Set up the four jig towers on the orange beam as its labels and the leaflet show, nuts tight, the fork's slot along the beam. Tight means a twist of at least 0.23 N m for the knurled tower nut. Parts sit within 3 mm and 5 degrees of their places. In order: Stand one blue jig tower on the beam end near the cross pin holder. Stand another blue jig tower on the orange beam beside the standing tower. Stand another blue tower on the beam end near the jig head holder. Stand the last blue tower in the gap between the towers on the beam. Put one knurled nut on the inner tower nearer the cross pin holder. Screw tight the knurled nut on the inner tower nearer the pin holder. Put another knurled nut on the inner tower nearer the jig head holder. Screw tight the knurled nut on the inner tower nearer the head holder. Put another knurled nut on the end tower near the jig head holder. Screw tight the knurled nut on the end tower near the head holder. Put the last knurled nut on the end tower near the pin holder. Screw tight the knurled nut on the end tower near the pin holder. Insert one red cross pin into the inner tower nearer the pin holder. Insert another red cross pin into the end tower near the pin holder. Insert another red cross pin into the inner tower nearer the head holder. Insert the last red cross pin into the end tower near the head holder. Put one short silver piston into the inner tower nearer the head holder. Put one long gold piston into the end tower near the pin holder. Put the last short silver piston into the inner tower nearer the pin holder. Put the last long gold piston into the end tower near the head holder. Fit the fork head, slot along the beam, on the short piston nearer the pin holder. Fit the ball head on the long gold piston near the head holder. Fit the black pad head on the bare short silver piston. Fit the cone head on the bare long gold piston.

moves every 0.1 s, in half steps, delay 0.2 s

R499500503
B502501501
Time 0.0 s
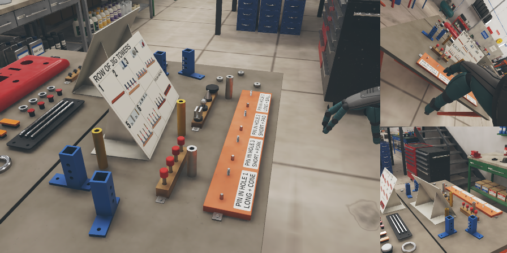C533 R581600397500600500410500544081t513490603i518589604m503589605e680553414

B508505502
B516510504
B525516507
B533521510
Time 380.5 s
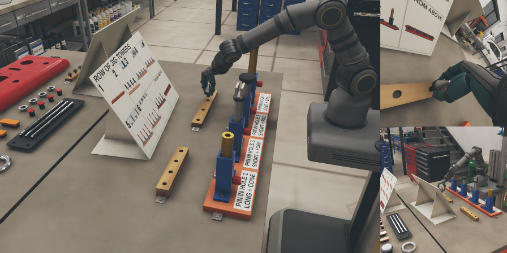C533 R514645538500600500451500587025t512518604i518556605m503555605e598563503

R501482474500494500500
R503464442500486500500
R504442409500478500500
R505432390500472500500
R507426382500470500500
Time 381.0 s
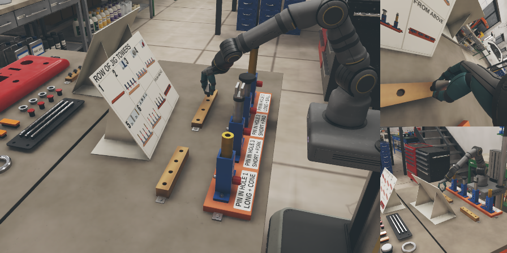C533 R514642533499600500447499585025t512518604i518556605m503555605e602561502

R508424379499470498500
R507422378499468498500
R506422376499468498500
R507424378498468501500
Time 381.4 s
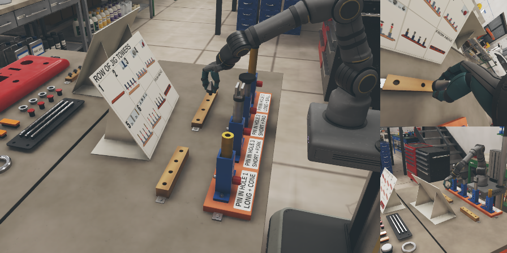C533 R515630514499600500434499575025t512518604i518556605m503554605e609557500

R507424378498470501500
R505424379498468501500
R505424379500468500500
R505424379500468500500
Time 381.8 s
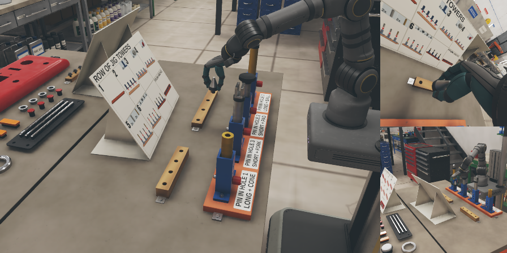C533 R515618493499600500421499562025t512518604i518556605m503554605e613556499

R507424378500470500500
R507424378499468498500
R507428378499468498500
R506438373499468498500
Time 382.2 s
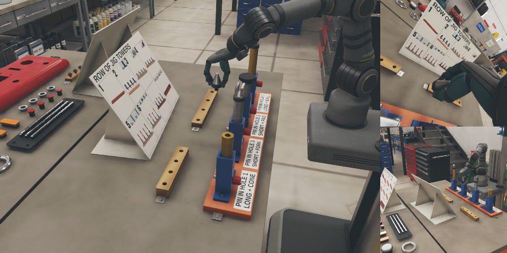C533 R516605473499600500412499547025t512518604i518556605m503554605e612557495

R506454369498468501500
R506478364498468501500
R507500363498468501500
R506514361500468500500
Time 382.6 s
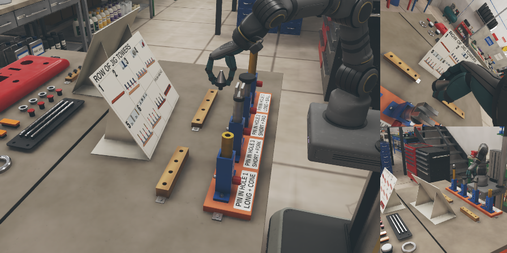C533 R517596451500600500405500530025t512518604i518556605m503554605e607561488

R507520363498470501500
R505522371498472501500
R505524388498474501500
R503528419
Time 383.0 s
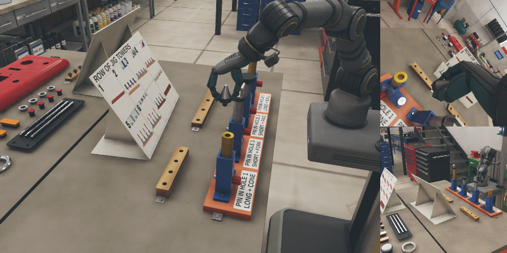C533 R518598428500600500401500513025t512518604i518556605m503554605e600570478

R503532450498488501500
R501524478
R500512493
hold
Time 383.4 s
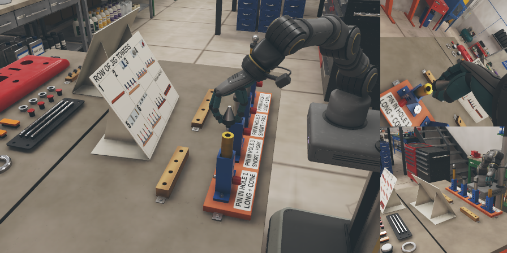C533 R518603414500600500400500503025t512518604i518556605m503554605e597576472

hold
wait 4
R500498504
hold
hold
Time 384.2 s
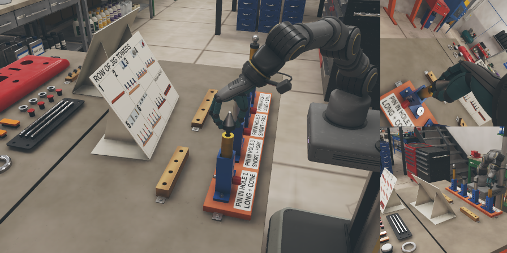C533 R518604414499600499400499502025t512518604i518556605m503554605e597576472

R500498504
hold
Rm501493498
hold
R502500503
R502504503
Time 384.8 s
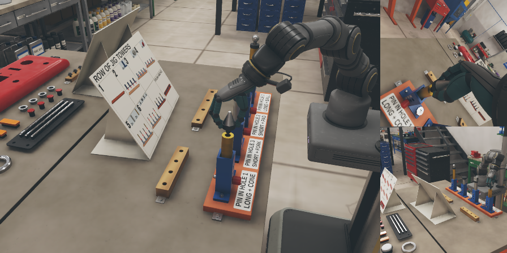C533 R518604414499600499400499502025t512518604i518556605m503555605e598575472

R503504505
hold
hold
hold
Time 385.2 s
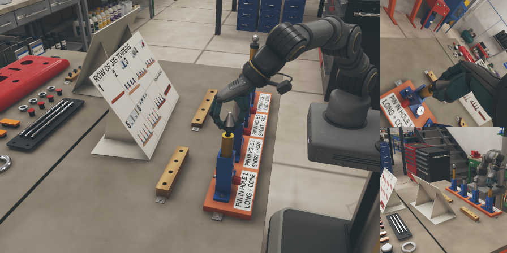C533 R518605414499600499400499502025t512518604i518556605m504555606e598574473

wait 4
R499500503
R497502502
R497510502
R498518504
R500516504
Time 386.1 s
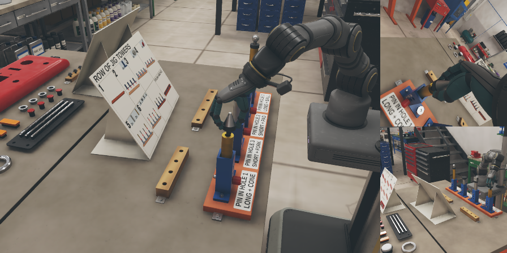C533 R518605414499600499400499502025t512518604i518556605m504555606e598575473

hold
hold
hold
R501506502
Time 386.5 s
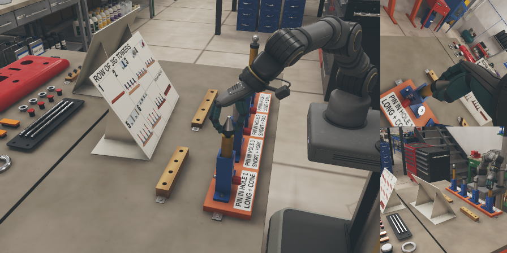C533 R518608415499600499400499502025t512518604i518556605m504555606e598574473

R501514502
hold
R499506503
hold
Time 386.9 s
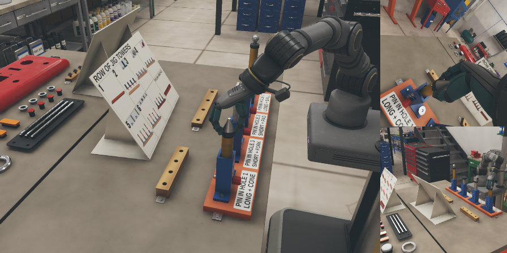C533 R518610414499600499400499502025t512518604i518556605m504555606e599573474

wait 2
Rt502517496i499489497m500494498
R499498503t501506499i500496499m500498499
Rt500499500i500501500m500501500
Rt500499500i500501500
Rt500499500i500502500m500502500
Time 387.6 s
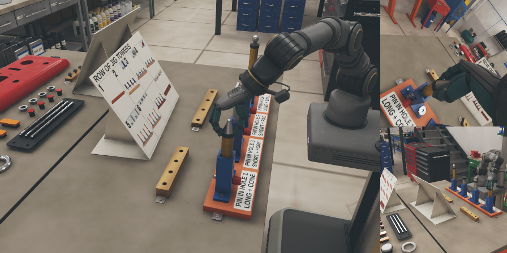C533 R518609415499600499400499502027t513517605i518557606m503555606e599573474

R501494502t500498500i500502500m500503500
R502480503t500495500i500506500m500508500
R507462508t500490500i500511500m500513500
R520438518t500487500i500515500m500516500
R537422531t500484500i500517500m500517500
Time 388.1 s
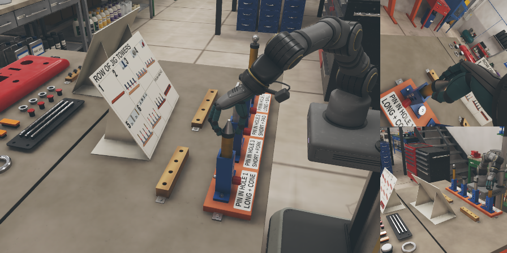C533 R518608415499600499400499502036t513513605i518562606m503561606e599573474

R553412546t500483499i500517499m500517499
R562416554t500487498i500514498m500516499
R562426554i500509498
R557436550i500505499
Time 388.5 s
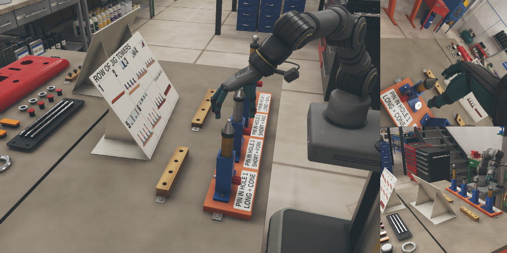C533 R524596419499600499400499502076t512494604i518582606m503582606e605566479

R547448540
R537460531
R524476521
hold
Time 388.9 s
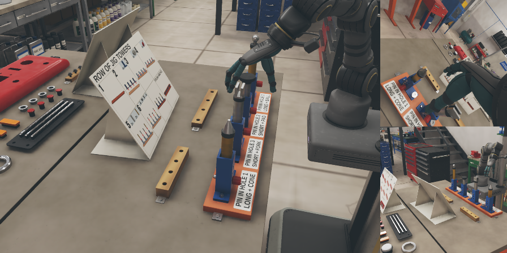C533 R534586427499600499400499502081t512490603i518589604m503590605e612560486

hold
hold
hold
hold
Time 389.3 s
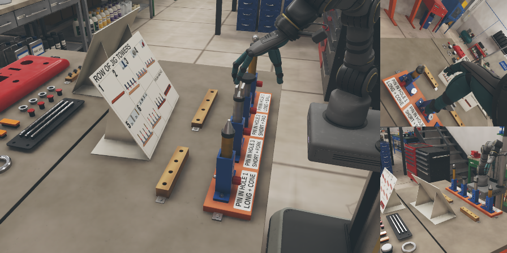C533 R536584428499600499400499502081t512490603i518589604m503590605e613559487

hold
hold
hold
hold
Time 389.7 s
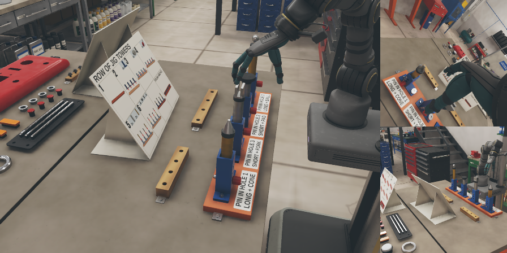C533 R536584428499600499400499502081t512490603i518589604m503590605e613559487

hold
hold
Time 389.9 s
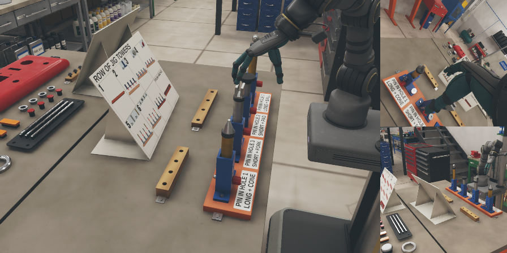C533 R536584428499600499400499502081t512490603i518589604m503590605e613559487

hold
hold
hold
hold
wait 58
done
